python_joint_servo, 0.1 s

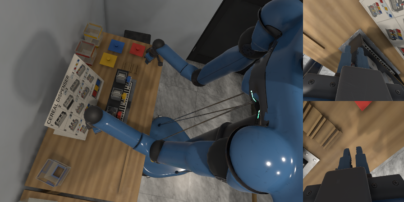R joints 24 4 82 0 -76 -1, 462 -382 90, 16 -7 -98, -39 -92 0, 14. L joints -2 13 93 0 -106 50, 517 200 218, 1 0 -100, 75 -67 1, 14. Torso joints 805. Base. Camera 335 352 1179, -1 -39 -92, -90 -39 18
right.servo_j([0.413, 0.071, 1.427, 0.004, -1.321, -0.012])
right.gripper.move(0.014)
left.servo_j([-0.034, 0.235, 1.628, 0.002, -1.854, 0.877])
left.gripper.move(0.014)
torso.move(0.805)
base.move(0.000, 0.000, 0.000)

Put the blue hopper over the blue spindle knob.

left.servo_j([0.100, 0.277, 1.575, -0.008, -1.846, 0.897])
